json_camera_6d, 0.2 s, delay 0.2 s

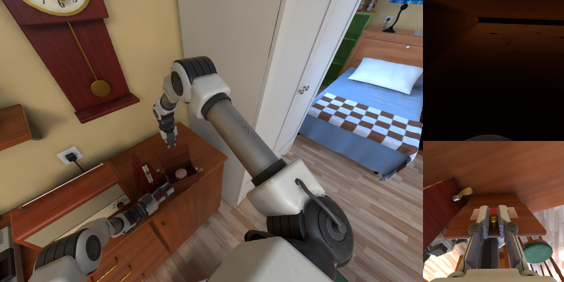R -199 26 829, -2 69 73, 89 -32 33, 14. L -209 230 804, 65 -47 60, -75 -46 47, 27. Camera 779, 0 -72 -69
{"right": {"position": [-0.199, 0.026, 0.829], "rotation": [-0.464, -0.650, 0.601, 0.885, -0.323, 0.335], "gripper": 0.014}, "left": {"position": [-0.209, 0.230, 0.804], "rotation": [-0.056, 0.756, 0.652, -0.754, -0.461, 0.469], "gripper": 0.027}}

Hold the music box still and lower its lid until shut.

{"right": {"position": [-0.185, 0.042, 0.809], "rotation": [-0.480, -0.644, 0.596, 0.877, -0.333, 0.346], "gripper": 0.012}, "left": {"position": [-0.207, 0.228, 0.807], "rotation": [-0.057, 0.758, 0.650, -0.756, -0.458, 0.468], "gripper": 0.026}}
